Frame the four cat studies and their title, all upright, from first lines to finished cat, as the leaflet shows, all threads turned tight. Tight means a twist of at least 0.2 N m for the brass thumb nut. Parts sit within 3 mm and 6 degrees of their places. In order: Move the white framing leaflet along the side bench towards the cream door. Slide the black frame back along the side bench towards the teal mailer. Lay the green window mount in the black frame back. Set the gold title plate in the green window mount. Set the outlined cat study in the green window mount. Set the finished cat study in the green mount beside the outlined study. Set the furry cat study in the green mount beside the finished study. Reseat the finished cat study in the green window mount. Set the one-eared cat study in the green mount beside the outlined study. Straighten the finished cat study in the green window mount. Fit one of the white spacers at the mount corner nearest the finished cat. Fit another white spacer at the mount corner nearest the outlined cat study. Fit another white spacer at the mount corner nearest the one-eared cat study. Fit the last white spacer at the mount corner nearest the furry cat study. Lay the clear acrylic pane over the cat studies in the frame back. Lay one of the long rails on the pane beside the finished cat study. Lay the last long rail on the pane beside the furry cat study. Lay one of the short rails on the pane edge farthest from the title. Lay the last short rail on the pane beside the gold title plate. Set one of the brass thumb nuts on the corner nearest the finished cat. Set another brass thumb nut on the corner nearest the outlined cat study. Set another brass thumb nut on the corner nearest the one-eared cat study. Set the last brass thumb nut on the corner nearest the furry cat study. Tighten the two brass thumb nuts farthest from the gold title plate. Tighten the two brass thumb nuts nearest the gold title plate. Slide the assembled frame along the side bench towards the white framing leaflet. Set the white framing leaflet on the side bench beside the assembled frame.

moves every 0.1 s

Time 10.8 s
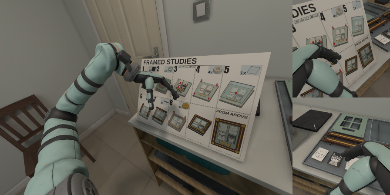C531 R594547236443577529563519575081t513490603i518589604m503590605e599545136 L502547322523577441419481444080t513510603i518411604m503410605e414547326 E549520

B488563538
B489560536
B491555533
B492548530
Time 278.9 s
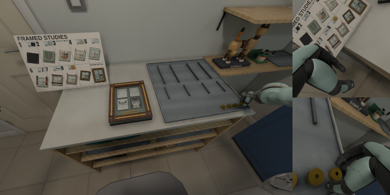C549 R640622347499600501557500582032t513517604i520562605m505561605e628537266 L372583304500600500494500400010t513477604i513444605m506464562e374513212 E488542

R500501499
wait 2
Rt500503500i500498500m500499501
Rt500505500i500495500m500496501
hold
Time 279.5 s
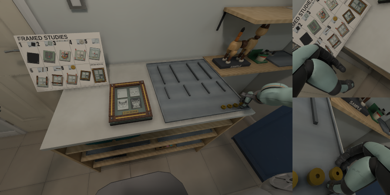C549 R640622347499600501557500582030t513517605i520560605m505560605e628537266 L372583304500600500494500400010t513477604i513444605m506464562e374513212 E488542

Rt500505500i500495500m500495500
Rt500505500i500495500m500494500
R500500498i500495500
Rt500504500i500495500m500494499
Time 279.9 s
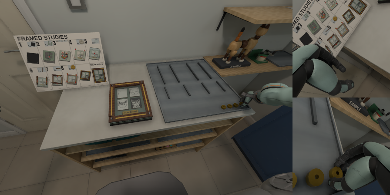C549 R640622348500600501557499582021t513523605i520555605m506558606e628537266 L372583304500600500494500400010t513477604i513444605m506464562e374513212 E488542

Rt500499500i500500499m500493499
Ri500501500
Rt501508498i499496499m499497499
Rt501517495i499492498m499494497
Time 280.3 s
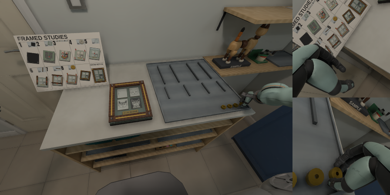C549 R640622347500600501557500582020t513522605i520554605m506555606e628537266 L372583304500600500494500400010t513477604i513444605m506464562e374513212 E488542

Rt502522493i498489497m499491496
R500498498
R500488498t502519494
R500476499t502518494
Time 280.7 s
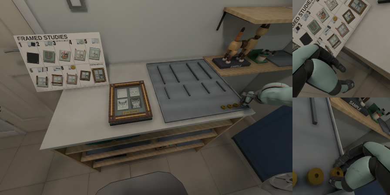C549 R640621347499600501557500582016t513525604i520553605m505555605e628535266 L372582304500600500494500400010t513477604i513444605m506464562e374513212 E488542

R499467499i499490497
R496464499500498500500
R485469497500493500500
R474476495500487500500
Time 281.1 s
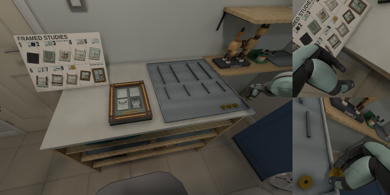C549 R637607347500600501553500585016t513525604i520553605m505555605e626526263 L372582304500600500494500400010t513477604i513444605m506464562e374513212 E488542

R462486493500481500500
R454495491500476500500
R449499490500474500500
R447500490499473501500
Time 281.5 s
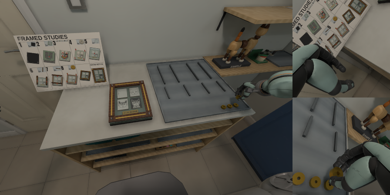C549 R618604344500600501523499597016t513525604i520553605m505555605e624519260 L372583304500600500494500400010t513477604i513444605m506464562e374513212 E488542

R446499490499473501500
R446499490500472501500
R446499490500472501500
R446499490500473501500
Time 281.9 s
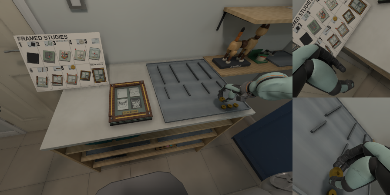C549 R595604340500600500482500598016t513525604i520553605m505555605e625520261 L372583304500600500494500400010t513477604i513444605m506464562e374513212 E488542

R446500490500473501500
R446500490500472501500
R446499490500472501500
R445499490500472501500e501531522
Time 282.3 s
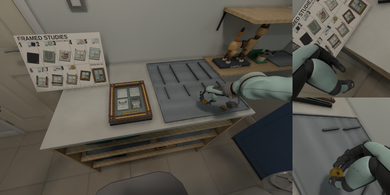C549 R572604337500600500444500583016t513525604i520553605m505555605e627529266 L372583304500600500494500400010t513477604i513444605m506464562e374513212 E488542

R446499490500473501500e498534526
R446498491500473501500
R447499491500473500500
R447499490500473500500
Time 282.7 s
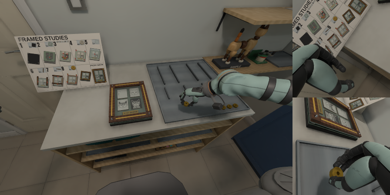C549 R548605333500600500415500553016t513525604i520553605m505555605e624545278 L372583304500600500494500400010t513477604i513444605m506464562e374514213 E488542

R447498490500473501500
R447498490500473501500
R448498490500473500500
R448498490500474500500
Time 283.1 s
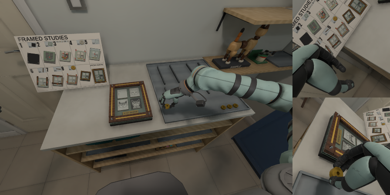C549 R525605329500600499401501515016t513525604i520553605m505555605e612559295 L372583304500600500494500400010t513477604i513444605m506464562e374514212 E488542

R453499491500476501500
R461502492500480501500
R474510495500487501500
R487515497500493501500
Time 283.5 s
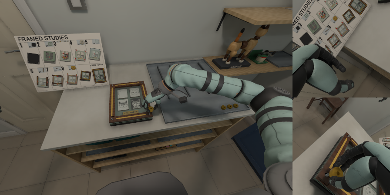C549 R508607327500600499401500485016t513525604i520553605m505555605e598566306 L372583304500600500494500400010t513477604i513444605m506464562e375513212 E488542

R497511498
R501503499
hold
hold
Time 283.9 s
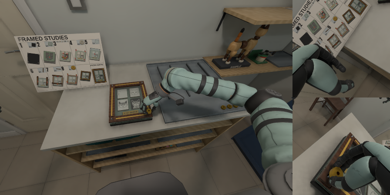C549 R506610327500600499402499482016t513525604i520553605m505555605e596568306 L372583304500600500494500400010t513477604i513444605m506464562e374513212 E488542

R502501498
R503504498
R503504498t501518494i498490496
R502503499
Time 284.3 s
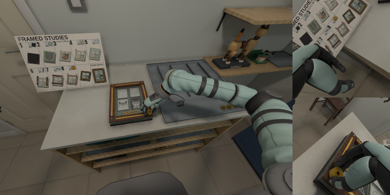C549 R507612326500600499402499483016t512525604i520552605m505555605e597569306 L372583304500600500494500400010t513477604i513444605m506464562e374514212 E488542

R501502499
hold
hold
R501499500500506500500
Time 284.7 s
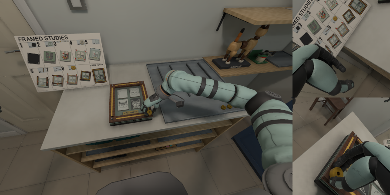C549 R507613326500600499401499484016t512525604i520552605m505555605e597570305 L372583304500600500494500400010t513477604i513444605m506464562e374514212 E488542

R501499499500515500500
R501499499501529499500
R500499499500541499500
R500499499500546500500e504505497
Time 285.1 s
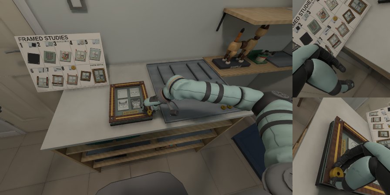C549 R507613326501600499405501532016t511525604i520552605m505555605e600568304 L372583304500600500494500400010t513477604i513444605m506464562e374514213 E488542

R501500499500547501500
R500499500500548501500
R500499500500549500500
R500499500501548500500t505518494
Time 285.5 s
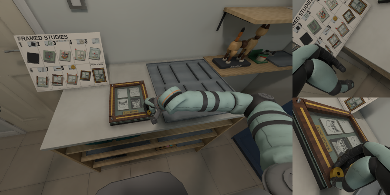C549 R506612326499600499450500587016t511525604i520552605m505555605e595573306 L372583304500600500494500400010t513477604i513444605m506464562e375513212 E488542

R500499500500548499500
R501499500500548500500
R501499500501544500500
R501499499501527499500
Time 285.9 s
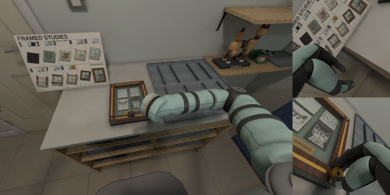C549 R506612326499600501513499599016t512525604i520552605m505555605e579573313 L372583304500600500494500400010t513477604i513444605m506464562e375513212 E488542

R501499499500510499500
hold
hold
hold
hold
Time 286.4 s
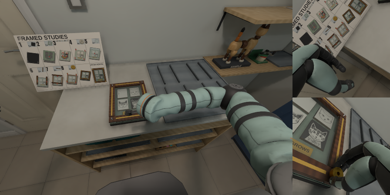C549 R506612326500600500517500599016t512525604i520552605m505555605e576571314 L372583304500600500494500400010t513477604i513444605m506464562e375513212 E488542

R501499499500499500500t502510498i499495499m500496499
Rt501500500i500500501m500499500
R501499499500498501500t500499500i500501500m500501500
R501499499500498501500t500499500i500501500m500502500
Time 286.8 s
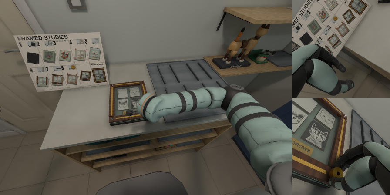C549 R506612326499600500515500599019t512523605i520554605m505556606e577572314 L372583304500600500494500400010t513477604i513444605m506464562e375513212 E488542

R501498499500498500500t500498499i500502499m500502499
R501496499500498500500t500498500i500503500m500503500
R503486499t500493500i500508500m500506500
R509478500t501494500i500507500m500504500
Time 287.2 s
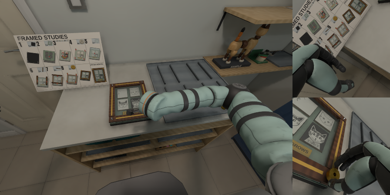C549 R507609326499600500512500599028t512519605i520559605m505561605e578570314 L372583304500600500494500400010t513477604i513444605m506464562e375513212 E488542

R526479503500503500500t501496500
R542486506500505500500e539490488
R551493508500506500500e547497479
R554498508500506500500e549497473
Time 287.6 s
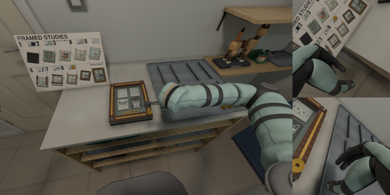C549 R525604329499600500520500598033t513517604i520562605m505562605e593565309 L372583304500600500494500400010t513477604i513444605m506464562e375513212 E488542

R554499508500506499500e547493470
R554499508500506499500e545489466
R554499508500506500500
R553499508500506500500
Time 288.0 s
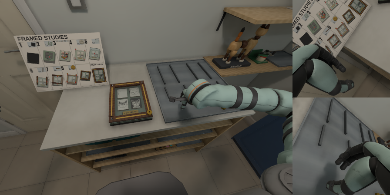C549 R545604332499600500527500596033t513517604i520562605m505562605e613560294 L372583304500600500494500400010t513477604i513444605m506464562e375513212 E488542

R554499508500506499500
R554499508500506499500
R554498508500506500500
R553498508500507500500
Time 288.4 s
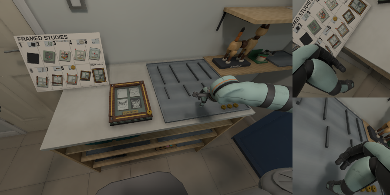C549 R572604337499600499537501593033t513517604i520562605m505562605e625546277 L372583304500600500494500400010t513477604i513444605m506464562e374513212 E488542

R553499508500507499500
R553499508500506500500
R553498508500506500500
R553498508501506500500
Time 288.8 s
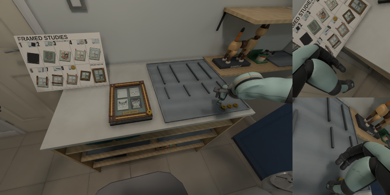C549 R595604340500600499545501589033t513517604i520562605m505562605e627530266 L372583304500600500494500400010t513477604i513444605m506464562e374513212 E488542

R553499508501506500500
R553499508500506500500
R553499507500506499500
R551500507500506499500
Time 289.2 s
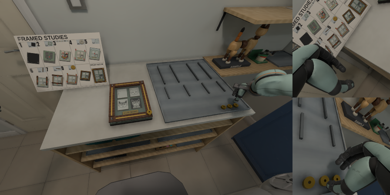C549 R619604344500600499553501585033t513517604i520562605m505562605e625523262 L372583304500600500494500400010t513477604i513444605m506464562e374513212 E488542

R544508506500505500500
R533517504500504500500
R517523502
R505523500501501499500
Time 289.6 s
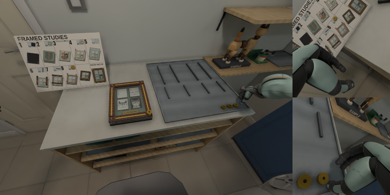C549 R631613346499600499557501582033t513517604i520562605m505562605e626528264 L372583304500600500494500400010t513477604i513444605m506464562e374513212 E488542

R500514499
hold
hold
hold
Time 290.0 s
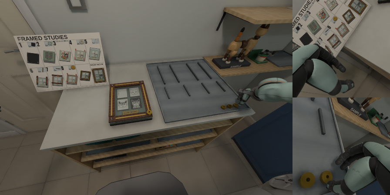C549 R631615346500600500557500582033t513517604i520562605m505562605e627531264 L372583304500600500494500400010t513477604i513444605m506464562e374513212 E488542

hold
hold
R499499499
hold
R499498499
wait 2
